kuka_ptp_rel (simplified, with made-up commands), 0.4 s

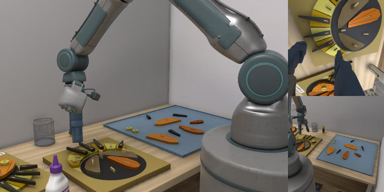R joints -41 42 99 12 46 -48, 421 384 93, -17 4 -98, -97 17 17, 77. Torso joints 281. Base. Camera -544 662 472, 86 -46 -24, -47 -88 0

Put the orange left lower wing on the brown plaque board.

PTP_REL {A1 7.30, A2 -4.63, A3 9.72, A4 4.52, A5 -9.95, A6 27.62}
GRIP(66.3)
